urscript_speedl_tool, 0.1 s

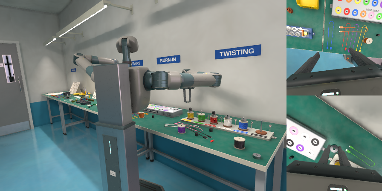R 395 320 1517, 1 100 1, 90 0 -43, 32. L -287 173 1711, 0 100 0, 85 0 -53, 128. Base. Camera 456, -1 16 99, 100 6 0

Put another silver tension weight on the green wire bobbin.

speedl(in_tool([-0.189, 0.146, -0.005, 0.01, 0.01, 0.09]), a=5) # right
rq_move(211) # right
speedl(in_tool([0.000, 0.000, 0.000, 0.00, 0.00, 0.00]), a=5) # left
rq_move(0) # left
set_base([0.000, 0.000, 0.00])
